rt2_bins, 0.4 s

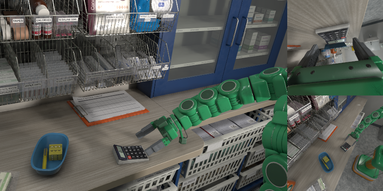R 534 154 54, 21 80 -57, -97 25 0, 94. Camera -188 737 715, 71 -54 -45, -56 -82 12

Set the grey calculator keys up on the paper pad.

0 130 135 107 128 128 128 0
